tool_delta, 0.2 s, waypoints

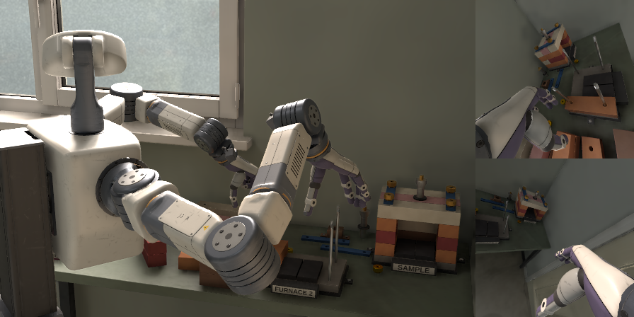R 193 523 1356, 0 100 0, 85 0 53, 96, tips 15 -12 123, 21 106 124, 4 106 125, -13 107 122, -28 104 102. L 33 701 1840, 0 100 0, -93 0 -36, 63, tips 15 -8 124, 24 -86 126, 6 -85 126, -10 -41 66, -22 -39 59. Base. Camera 896, 0 30 95, 100 0 0

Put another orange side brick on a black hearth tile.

R500500500t500500500 L482511514500500480501t500500500i500500500r500500500l500500500 B500500500
